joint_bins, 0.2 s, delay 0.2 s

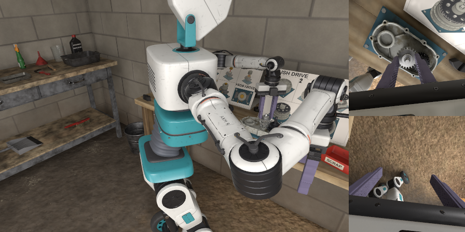R joints 115 97 -102 127 -84 103 -110, 294 -418 992, 0 0 -100, -63 -78 0, 128. L joints 79 15 -78 83 -101 97 142, 490 40 919, 0 0 -100, 97 -24 0, 42. Torso joints 370. Base. Camera -177 -826 1460, 20 86 -47, 97 -24 -3

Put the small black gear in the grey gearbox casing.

118 96 124 116 128 110 146 175 131 153 131 158 138 133 133 84 128 128 128 128
